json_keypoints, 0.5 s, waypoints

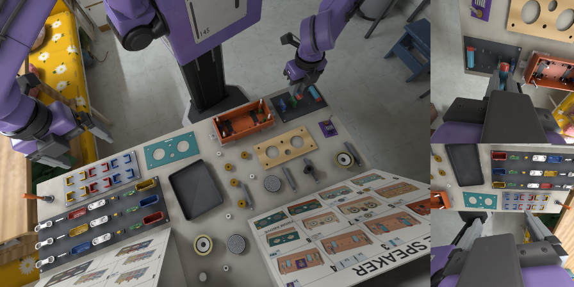R 335 -482 286, 0 0 -100, 0 -100 0, 94. L 413 87 104, 0 1 -100, -21 -98 -1, 16. Base. Camera 643 -291 685, -36 11 -93, 54 83 -11
{"right": {"points": [334.5, -482.1, 406.2, 334.5, -425.3, 286.2, 334.5, -539.3, 286.3]}, "left": {"points": [413.0, 86.1, 223.6, 409.5, 69.3, 103.4, 417.1, 104.8, 103.7]}, "base": [0.0, 0.0, 0.000]}

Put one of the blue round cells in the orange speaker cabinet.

{"right": {"points": [334.5, -482.5, 406.1, 334.5, -425.5, 286.1, 334.5, -539.5, 286.1]}, "left": {"points": [388.9, -30.6, 226.5, 386.8, -40.1, 106.5, 391.0, -20.5, 106.5]}}
